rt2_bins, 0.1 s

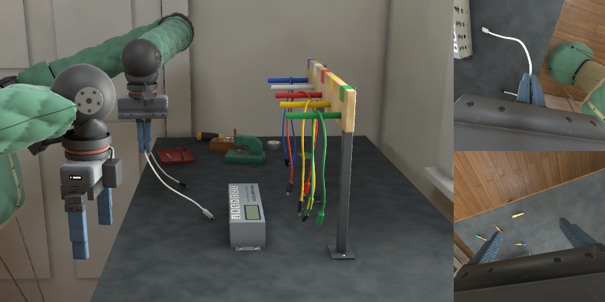R 593 -583 174, 0 0 -100, 0 100 0, 110. L 560 -83 165, 0 0 -100, -99 -12 0, 2. Camera 856 -1351 528, -8 96 -28, 100 8 -1

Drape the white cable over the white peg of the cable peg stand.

0 128 128 128 128 128 128 0 134 129 145 128 128 127 255
